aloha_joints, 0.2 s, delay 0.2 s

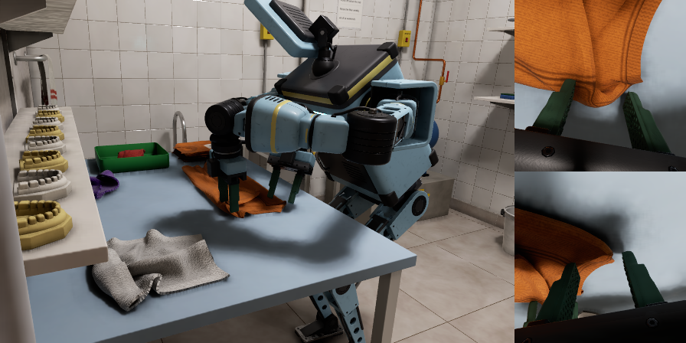R joints 117 -15 -87 94 53 -89 69, 420 217 793, 42 25 -87, -60 80 -6, 46. L joints 124 40 -86 92 -85 93 -127, 558 201 793, -8 -7 -99, 0 100 -7, 52. Torso joints 256. Base. Camera 906 1009 1129, -45 -85 -28, -89 46 3
[2.168, 0.694, -1.498, 1.614, -1.487, 1.615, -2.221, 0.47, 2.046, -0.265, -1.511, 1.635, 0.925, -1.556, 1.200, 0.42, 0.256, 0.000, 0.000, 0.000]

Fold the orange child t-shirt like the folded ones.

[2.141, 0.694, -1.507, 1.613, -1.509, 1.589, -2.226, 0.47, 2.020, -0.261, -1.538, 1.632, 0.899, -1.535, 1.205, 0.42, 0.256, 0.000, 0.000, 0.000]
